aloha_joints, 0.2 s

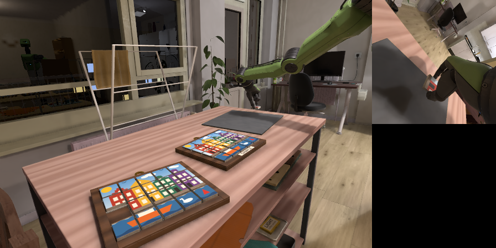R joints 32 48 36 -90 77, 341 -676 59, -26 14 -96, -45 -89 0, 25, tips 15 19 124, 15 74 125, 7 44 63, -10 42 57. Torso joints 811. Base. Camera 501 620 335, 20 -94 -29, -98 -19 -5
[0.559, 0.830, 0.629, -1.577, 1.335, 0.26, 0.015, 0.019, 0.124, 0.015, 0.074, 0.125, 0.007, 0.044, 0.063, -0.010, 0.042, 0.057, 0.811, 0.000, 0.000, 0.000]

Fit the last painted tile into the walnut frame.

[0.575, 0.808, 0.690, -1.573, 1.223, 0.10, 0.016, 0.031, 0.122, 0.016, 0.062, 0.123, 0.007, 0.045, 0.063, -0.010, 0.043, 0.056, 0.811, 0.000, 0.000, 0.000]
